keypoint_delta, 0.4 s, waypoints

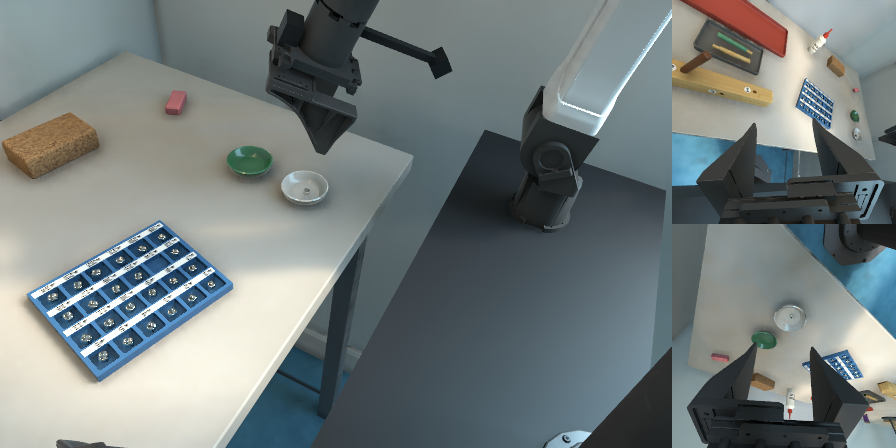R 17 383 554, -36 93 2, 7 4 -100, 71. L -128 337 98, -53 60 60, 23 -58 78, 75. Camera 488, 6 70 71, 100 -8 0

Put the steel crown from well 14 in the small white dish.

R526487495506503504506502495 L500500500
